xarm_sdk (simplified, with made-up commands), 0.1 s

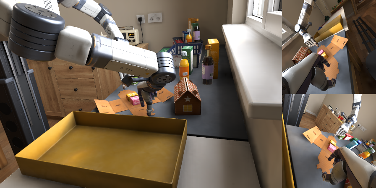R 505 -53 34, -8 12 -99, -54 83 15, 28, tips 15 17 124, 15 77 125, 7 44 75, -10 40 66, -22 40 59. L 341 190 33, 5 -13 -99, -39 91 -14, 28, tips 14 -17 124, 15 -76 125, 6 -44 74, -10 -40 66, -22 -39 59. Base. Camera 677 -716 369, -25 89 -38, 97 23 -9
right.set_servo_cartesian([504.9, -53.0, 33.8, 171.6, -0.2, -146.7])
right.set_gripper_position(251)
right.move_thumb(15.2, 17.0, 124.4)
right.move_index(15.2, 77.0, 125.2)
right.move_middle(6.5, 43.7, 74.6)
right.move_ring(-10.0, 39.9, 66.0)
right.move_little(-21.7, 39.5, 59.3)
left.set_servo_cartesian([341.1, 190.0, 32.8, -172.2, 0.0, -157.0])
left.set_gripper_position(248)
left.move_thumb(14.4, -17.0, 124.4)
left.move_index(15.0, -76.3, 124.8)
left.move_middle(6.3, -43.6, 74.0)
left.move_ring(-10.0, -39.9, 65.7)
left.move_little(-21.6, -39.1, 59.3)
base.move(0.0, 0.0, 0.0)

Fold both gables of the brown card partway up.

right.set_servo_cartesian([504.4, -52.6, 34.1, 171.8, -0.1, -146.7])
right.set_gripper_position(252)
right.move_thumb(15.3, 17.2, 124.4)
right.move_middle(6.5, 43.7, 74.7)
right.move_ring(-10.1, 39.9, 65.8)
right.move_little(-21.5, 39.5, 59.3)
left.set_servo_cartesian([340.9, 189.4, 33.4, -172.3, 0.0, -157.0])
left.move_thumb(14.6, -17.6, 124.4)
left.move_index(15.4, -75.6, 124.8)
left.move_middle(6.3, -43.6, 74.1)
left.move_little(-21.3, -39.1, 59.4)
base.move(-0.1, 0.0, 0.0)
